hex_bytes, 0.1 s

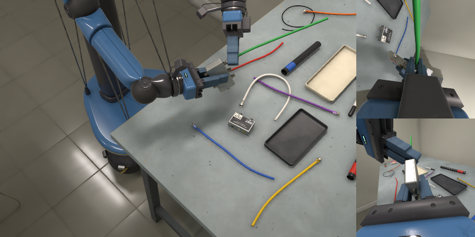R 113 758 665, 95 7 31, 31 -4 -95, 24. L 141 710 672, -2 55 -84, -23 -82 -53, 10. Base. Camera 932, -1 83 56, 100 1 0

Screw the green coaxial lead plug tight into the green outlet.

800800800800800800FDA7FE80280E6C27FF8BFFED800800800
